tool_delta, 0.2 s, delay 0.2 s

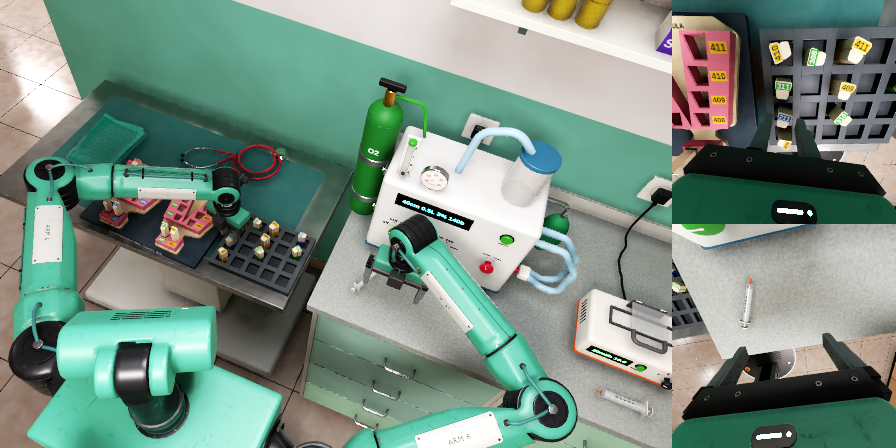R 235 992 542, 0 100 0, 93 0 -37, 110. L -166 1179 789, 0 100 -1, 84 0 -54, 33. Camera 1248, 9 81 58, 99 -11 0

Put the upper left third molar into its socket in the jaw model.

R500500500 L502500521500500499500
